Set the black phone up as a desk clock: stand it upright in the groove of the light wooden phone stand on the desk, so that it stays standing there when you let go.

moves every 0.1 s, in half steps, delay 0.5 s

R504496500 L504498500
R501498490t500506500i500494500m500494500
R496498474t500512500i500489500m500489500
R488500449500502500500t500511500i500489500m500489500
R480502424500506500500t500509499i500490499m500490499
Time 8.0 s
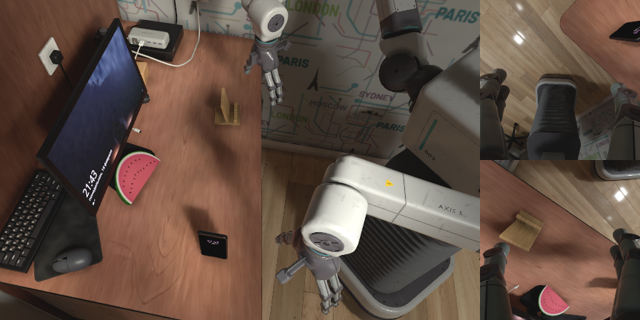C557 R521697447500600500556500417126t500425646i512574647m488574647e597620500 L535675304500600500444500583126t500575645i512426647m488426647e631617287

R476504406498512500500t500507500i500489500m500489500
R472504397498516500500t500506500i500489500m500489500
R472502395498522500500t500506500i500488500m500488500 L504496498
R471502391496526500500t500506500i500489500m500489500
R472502393496528502500t500507500i500489500m500489500
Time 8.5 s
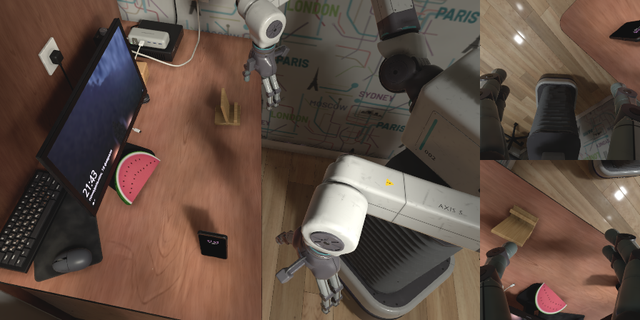C557 R519698439501600500555500417109t500436646i512562647m488562647e592620498 L536675304500600500444500583126t500575645i512426647m488426647e631617287

R473502393496528502500t500508500i500488500m500488500
R473502393494528502500t500509500i500488500m500488500e439490413
R471504393494528502500t500509500i500488500m500488500e434516424
R470504395494528502500t500509500i500489500m500489500e431532430
R471504393496528502500t500509500i500495500m500495500e434538428
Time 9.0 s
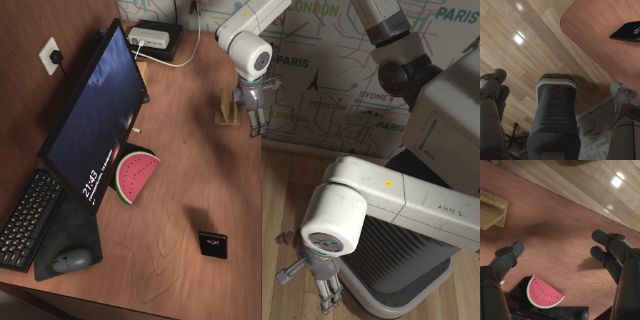C557 R510700411502600499539498408083t500446646i512546647m488546647e571617484 L535675303500600500444500583126t500575645i512426647m488426647e631617287

R471500391496528502500t500511500i500495500m500495500e438538423
R473502391494528502500t500512500e444542421
R473502391494526502500t500504499i500495499m500495499e453538412
R471504391496524502500t500514496i500488497m500488497e458542404
R472502395498518502500t500502500i500499500m500499500e461550407
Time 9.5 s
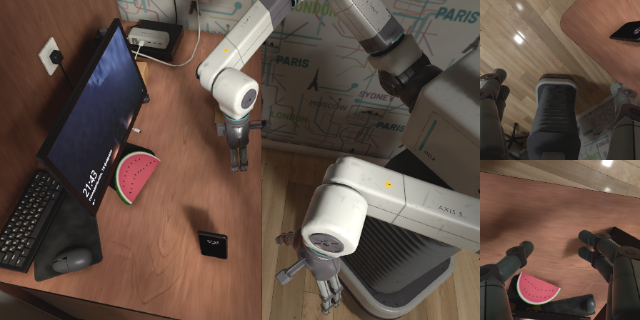C557 R502702383501600495514495401053t500459646i512529647m488529647e554616463 L535675303500600500444500583126t500575645i512426647m488426647e631617287

R476502402498512502500t500511498i500494499m500494499e463564413
R481500418t500498501i500506501m500506501e466574427
R487502443t500498501e470582449 Le494508502
R492498471498502502500e478564472
R499496490e489532483
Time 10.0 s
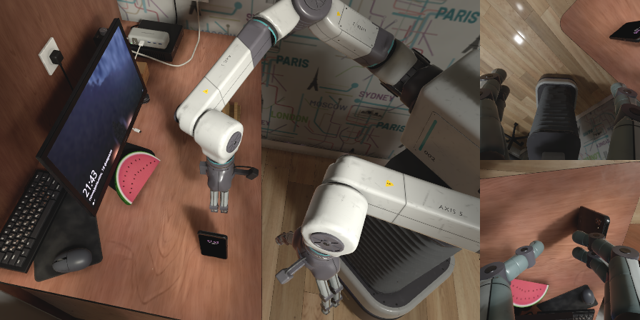C557 R493703354500600492490492401030t500474644i512521645m488521645e541626442 L535675303500600500444500583126t500575645i512426647m488426647e631617287

Re497514492
R504494500500500502500
R504498500
hold
hold
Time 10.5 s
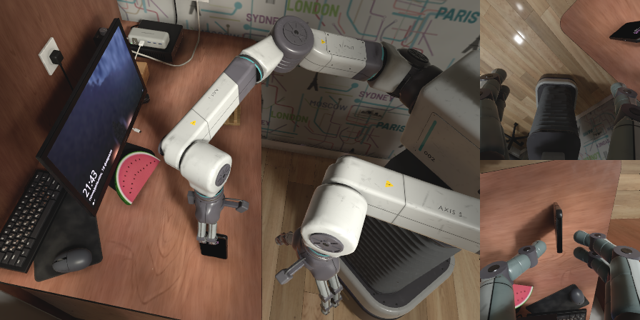C557 R488705338499600491485491401035t500474645i512525646m488525646e533643427 L535675303500600500444500583126t500575645i512426647m488426647e631617287

hold
R506492500
hold
hold
hold
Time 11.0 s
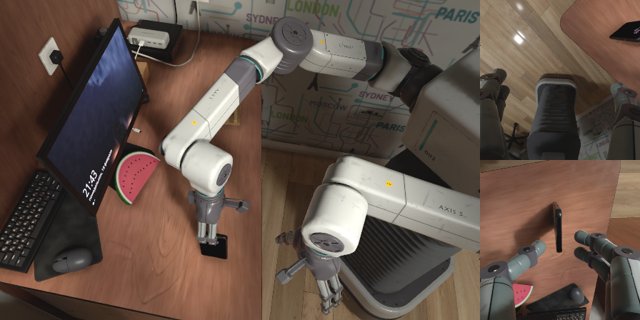C557 R488704338499600491485491401035t500473645i512526646m488526646e533644427 L535675303500600500444500583126t500575645i512426647m488426647e631617287

R504510498500502500500t500503500i500497500m500497500
R504524498t500507498i500496499m500496499
R504544500500504500500t500502500i500499500m500499500
R504558502500506500500t500504500i500496500m500496500
R504560502t500503501i500497501m500497501
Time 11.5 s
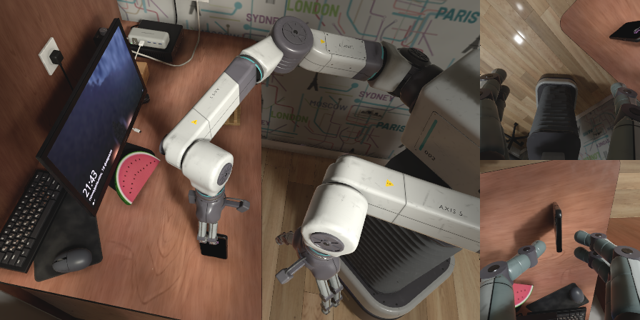C557 R489704338499600491485491401035t500473645i512526646m488526646e533644428 L535675303500600500444500583126t500575645i512426647m488426647e631617287

R504552500i500496501m500496501
R504538500t500504500i500496500m500496500
R504526500t500504500i500495500m500495500
R504512500t500506498i500495498m500495498 L504496500
Rt500516494i500488496m500488496
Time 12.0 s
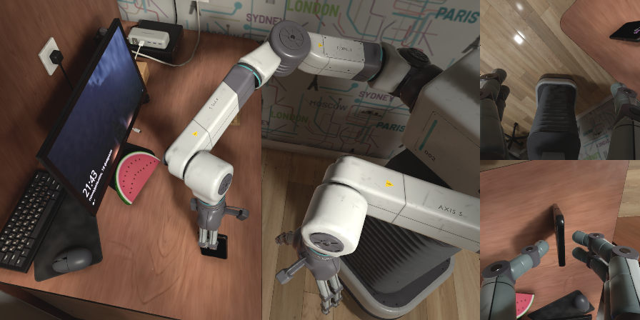C557 R489715338499600491482491402027t500478645i512522646m488522646e532647428 L535675303500600500444500583126t500575645i512426647m488426647e631617287

Rt500502499i500498499m500498499
Rt500507497i500494498m500494498
Rt500516492i500486495m500486495
Rt500526484i500479490m500479490
Rt500524485
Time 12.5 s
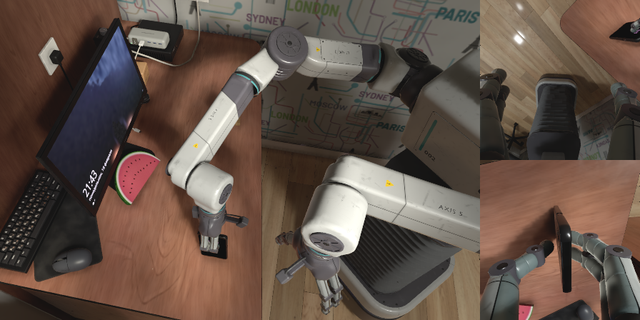C557 R489723338499600491482491402013t500485644i512516646m488516646e531650427 L535675303500600500444500583126t500575645i512426647m488426647e631617287

Rt500525485i500479490m500480490
hold
Rm500479490
hold
hold
hold
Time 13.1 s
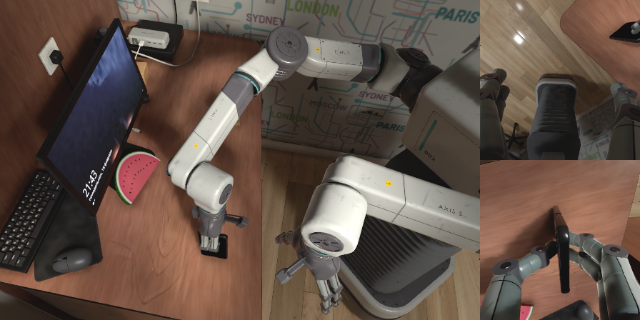C557 R489724338499600491482491402003t500491642i512511644m488511644e531650427 L535675303500600500444500583126t500575645i512426647m488426647e631617287

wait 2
R504478500e499506492
R504458502
R504430506
R505410514500496500500
R504402530500488500500e507474519
R504406550498480500500e505478539
R502424570498472500500e507486557
R503442587498464500500e506498573
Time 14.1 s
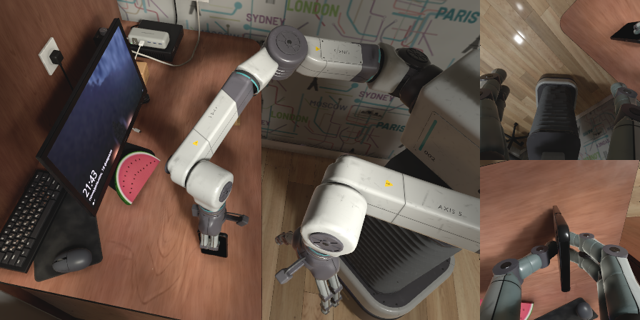C557 R489720338499600491482491402003t500491642i512511645m488511645e531650428 L535675303500600500444500583126t500575645i512426647m488426647e631617287

R504464601496458500500
R505478607496452500500
R505490611496448498500
R505494609496448498500t500523486i500478489
R503496609496448498500
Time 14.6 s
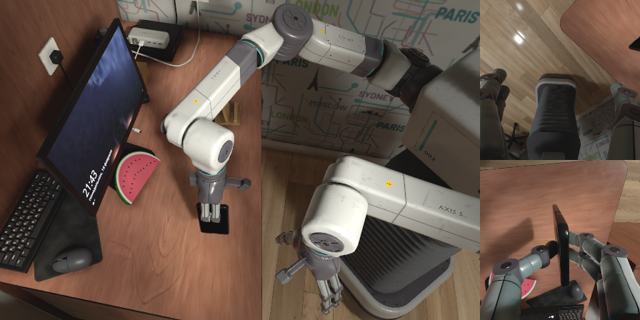C557 R489698349500599490496490401003t500491642i512511645m488511645e533642439 L535675303500600500444500583126t500575645i512426647m488426647e631617287

R503496611498448498500e521530564
R503496609498448496500e522532556
R505496611498446496500e524528552
R503496609498448496500e524524546
R503494609498448496500e523524540
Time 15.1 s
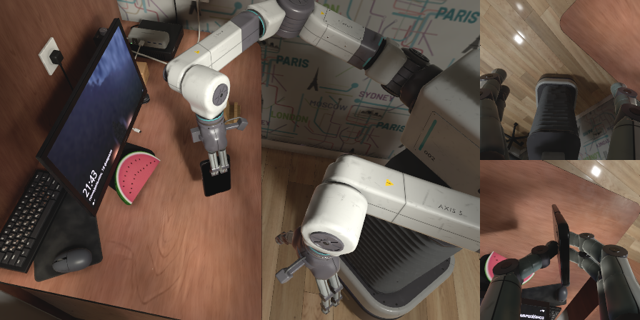C557 R490693377505599486538485409003t500491642i512511645m488511645e538646464 L535675304500600500444500583126t500575645i512426647m488426647e631617287

R503496611498448496500
R505496609498448496500
R503494607500450496500
R504494605500454494500
R504496579500468496500
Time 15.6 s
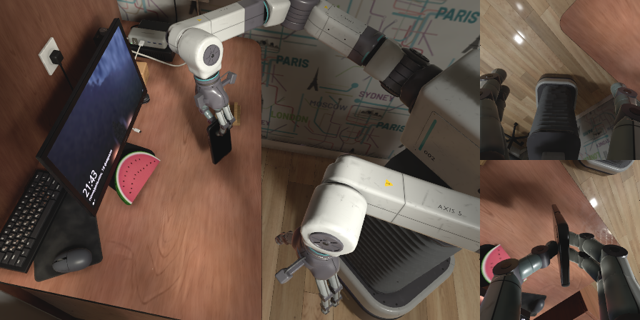C557 R491693407515598488576481438003t500491642i512511645m488511645e546654481 L535675304500600500444500583126t500575645i512426647m488426647e631617287

R504496552502482498500
R503494538502488500500e506496502
R503494536502488500500e507486507 Le491504507
R503494538500488500500e510482505
R504494545500490498500e511482507 Le490508505
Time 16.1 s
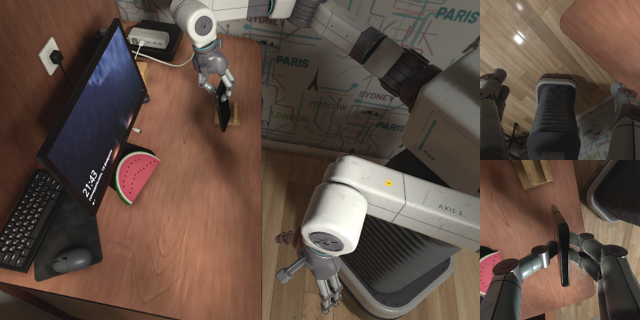C557 R491693436523597494595476479003t500491642i512511645m488511645e553660492 L535675304500600500444500583126t500575645i512426647m488426647e631617287

R504492545500492498500e513482507
R504494546502494500500e513484507
R504492545500496500500t500523487m500478489e513480507
R507494543500496500500e513478507
R507494543e511482507
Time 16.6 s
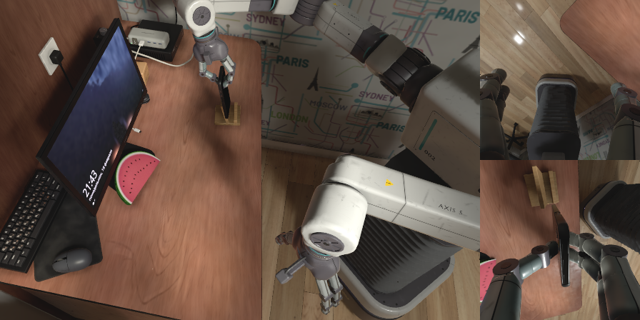C557 R492694448524597498597475492003t500491642i512511645m488511645e557661495 L535675303500600500444500583126t500575645i512426647m488426647e631617287

R505494539502498500500e513482507
R508494525e506486502
Re502494500
hold
hold
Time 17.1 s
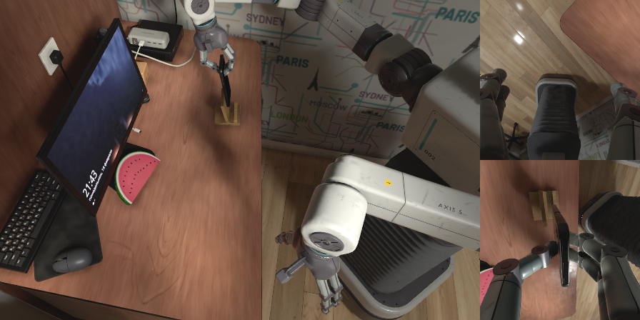C557 R492694460526597499597474497003t500491642i512511645m488511645e561659498 L535675304500600500444500583126t500575645i512426647m488426647e631617287

hold
R508500501
R506512502e504492500
R504530502498500498500e502484498
R506552502e502482498
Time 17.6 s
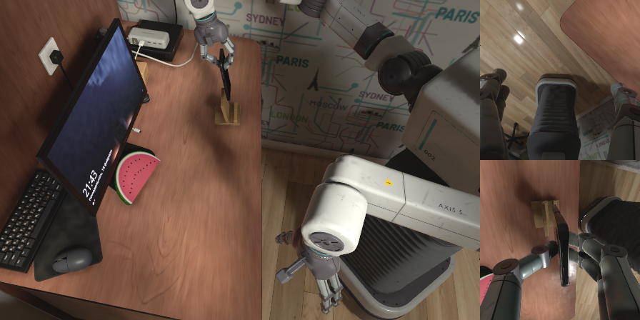C557 R492693465526597500597474498003t500491642i512511645m488511645e563657499 L535675304500600500444500583126t500575645i512426647m488426647e631617287

R506570502498498498500e502486498
R506566502e496490496
R506554502e496502498
R506536502e496510500
R508524501
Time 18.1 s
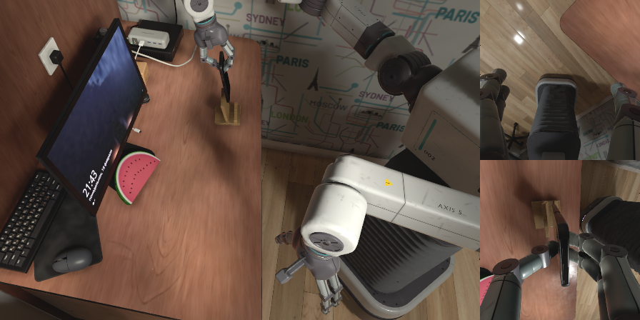C557 R491697465526596500596474498003t500491642i512511645m488511645e563655499 L535675304500600500444500583126t500575645i512426647m488426647e631617287

R508518501
R508516501
R506508498
hold
hold
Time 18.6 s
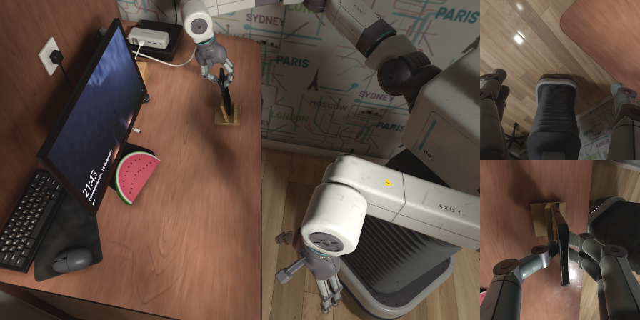C557 R491714465528596499596472499003t500491642i512511645m488511645e564652499 L535675304500600500444500583126t500575645i512426647m488426647e631617287

hold
hold
Rt500522487i500478488m500478488
R506496500
R508496501
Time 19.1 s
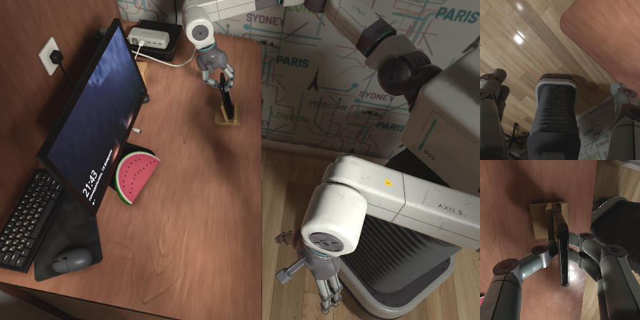C557 R492718465527596499596473499003t500491642i512511645m488511645e564653500 L535675304500600500444500583126t500575645i512426647m488426647e631617287

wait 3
R504498500
R506502500
R506506500
R506506500
R506494500
R506494500
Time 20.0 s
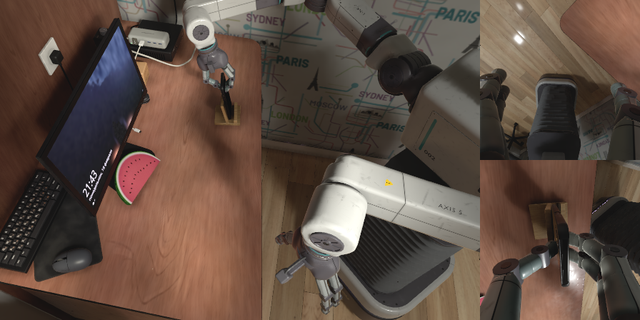C557 R492718465527596499596473499003t500491642i512511645m488511645e565652500 L535675304500600500444500583126t500575645i512426647m488426647e631617287

hold
hold
hold
hold
Rt500515493i500485493m500485493
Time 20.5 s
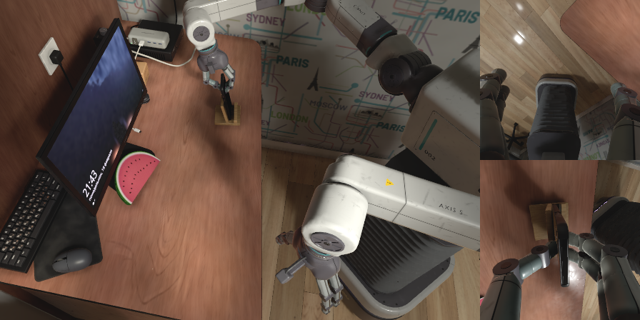C557 R492719465527596499596473499003t500491642i512511645m488511645e564652500 L536675304500600500444500583126t500575645i512426647m488426647e631617287

R504496500t500504499i500496499m500496499
Rt500499500i500501500m500501500
Rt500499500i500501500m500501500
Rt500498499i500502499m500502499
Rt500498499i500502499m500502499
Rt500498500i500503500m500503500
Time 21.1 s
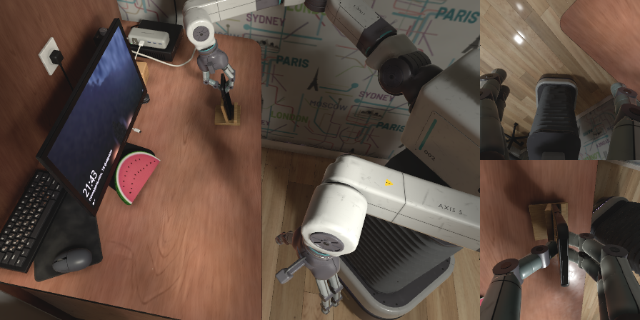C557 R492719465527596499596473499003t500491643i512511645m488511645e565652500 L535675304500600500444500583126t500575645i512426647m488426647e631617287

Rt500498500i500502500m500502500
R504492500t500495501i500504501m500504501
R502478500t500488502i500510501m500510501
R498460500t500482502i500516501m500516501
R494438502t500482502i500517501m500517501e487484487
R492422499e488452477
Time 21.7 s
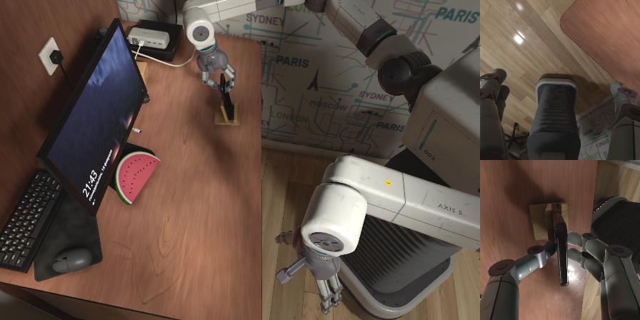C557 R492719465527596499596473499011t500487643i512515645m488515645e564652500 L535675304500600500444500583126t500575645i512426647m488426647e631617287

R498420498e496444478
R511428493t500497500e501454484
R533434493e519450493
R551438490e532452503
R563436489e544444502
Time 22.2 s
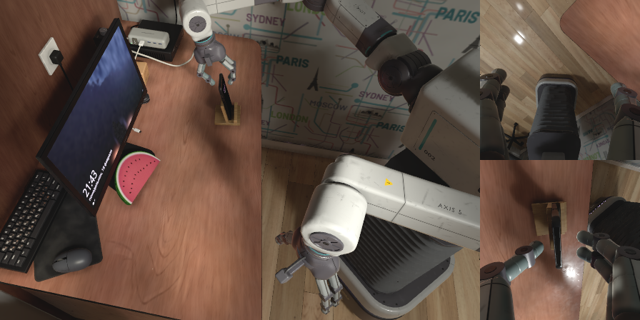C557 R490710466527596499596473499046t500468645i512531646m488531646e564651499 L535675304500600500444500583126t500575645i512426647m488426647e631617287

R563440487e544446500
R551454490
R533468493
R516484497
hold
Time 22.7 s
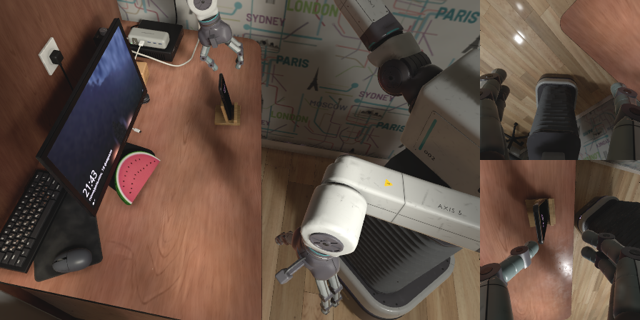C557 R496692463527596499596473499054t500464645i512535646m488535646e568637497 L535675303500600500444500583126t500575645i512426647m488426647e631617287

hold
hold
R504496500
hold
hold
